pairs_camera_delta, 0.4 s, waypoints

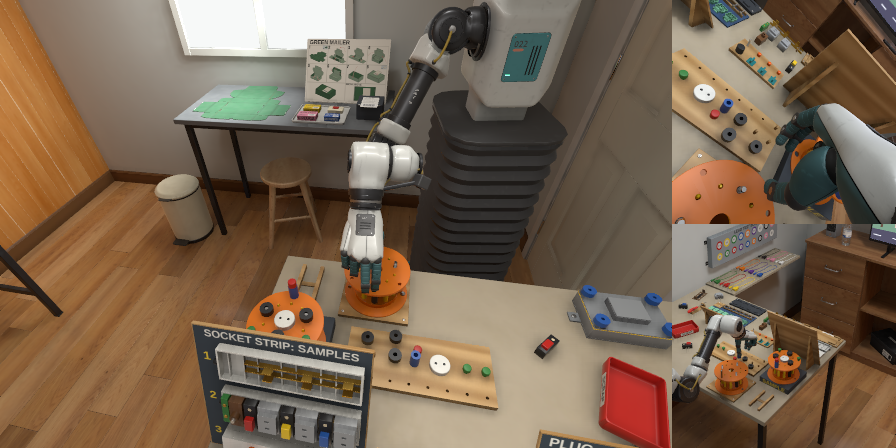R 68 101 686, 3 75 66, -11 66 -75, 41, tips 15 18 125, 24 74 125, 7 74 125, -10 40 66, -21 39 60. Base. Camera 685, -4 -76 -65

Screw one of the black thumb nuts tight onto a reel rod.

position x=-2 y=+38 z=-7 rotation rx=-0.7 ry=-13.5 rz=-12.2 grip=-2 thumb thumb_x=+0 thumb_y=+2 thumb_z=-1 index index_x=+0 index_y=+0 index_z=+0 middle middle_x=-1 middle_y=+0 middle_z=+0 ring ring_x=+0 ring_y=+0 ring_z=+1 little little_x=+0 little_y=+0 little_z=-1 | base forward=+0 left=+0 turn_left=+0.0
